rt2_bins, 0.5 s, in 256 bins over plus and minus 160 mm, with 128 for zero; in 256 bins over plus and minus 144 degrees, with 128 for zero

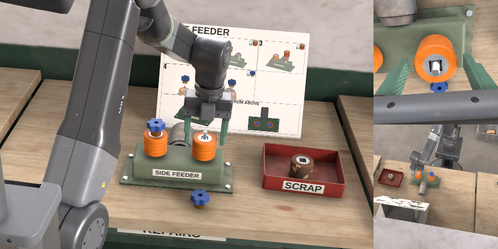R 516 -202 117, 0 0 -100, 7 -100 0, 74. Base. Camera -588 -251 833, 85 7 -52, 12 -99 6

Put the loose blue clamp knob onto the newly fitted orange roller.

0 72 125 159 128 128 128 83 128 128 128
